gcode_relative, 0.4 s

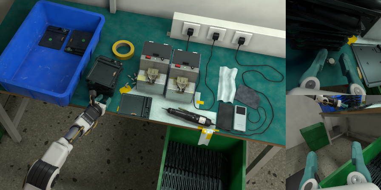R 344 -363 -16, 52 85 -7, 85 -52 4, 72. L 741 36 28, 89 -19 -41, -21 -98 0, 25. Camera -16 -225 1328, 53 6 -84, 19 -98 5

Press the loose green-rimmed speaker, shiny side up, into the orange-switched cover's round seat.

T2 G91 G1 X6.0 Y-2.6 Z-6.0
